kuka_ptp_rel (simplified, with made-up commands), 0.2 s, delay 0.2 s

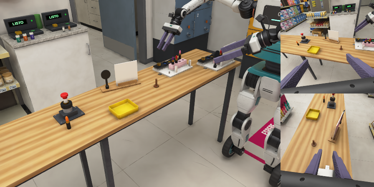R joints 51 109 -68 106 -81 30 -3, 450 -567 1002, 67 0 -74, 0 -100 0, 36. L joints 64 23 -46 93 78 -63 165, 573 -57 1130, 32 -80 -50, -93 -37 0, 128. Torso joints 404. Base. Camera 1474 491 1531, -53 -68 -51, -77 64 -4

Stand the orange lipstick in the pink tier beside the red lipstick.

R: PTP_REL {A1 -0.01, A2 0.01, A3 0.03, A4 0.05, A5 -0.07, A6 0.01, A7 0.08}
SET_base({forward 62.1, left 0.0, turn_left 0.01})
